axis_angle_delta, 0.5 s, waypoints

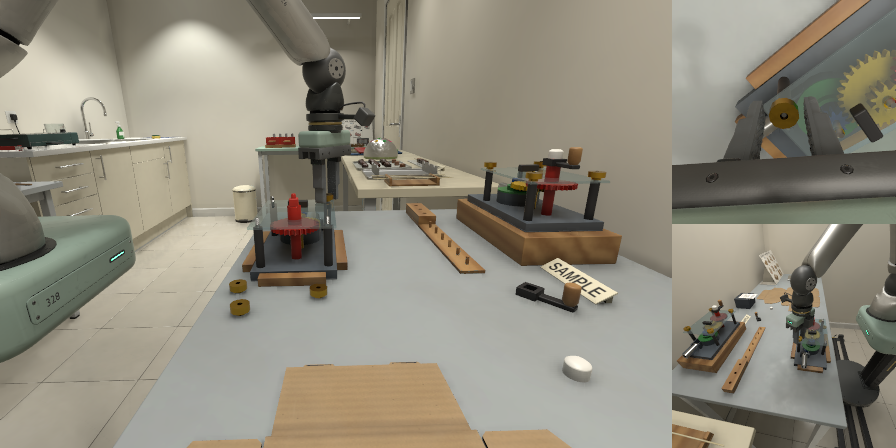R 472 260 896, 0 0 -100, -57 -82 0, 33. Base. Camera 451 -409 1029, 5 96 -28, 100 -6 -1

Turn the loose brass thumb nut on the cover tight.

position: 0.0 0.0 0.0; rotation: 0.00 0.00 1.00 67.3
base: 0.0 0.0 0.0
